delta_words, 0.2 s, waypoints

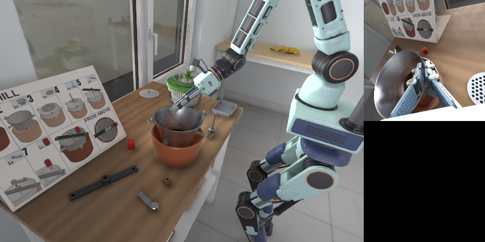R 6 395 692, -72 62 -31, -16 28 95, 5. Base. Camera 547, 4 55 84, 100 -8 0

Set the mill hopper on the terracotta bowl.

R down 14 tipaway 0 close 5 B500500500
